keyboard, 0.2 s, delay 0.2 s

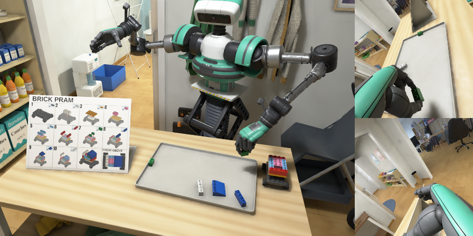R -299 296 1169, 6 34 -94, -100 3 -5, 96, tips 15 -12 123, 21 106 124, 4 106 125, -13 107 122, -28 104 102. L 281 633 885, -1 100 0, 97 1 26, 13, tips 16 -28 124, 15 -68 125, 7 -45 63, -10 -43 55, -22 -42 50. Camera 732, 1 48 88, 100 -2 0

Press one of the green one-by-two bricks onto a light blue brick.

L> d19 r6 s8 q8 x13
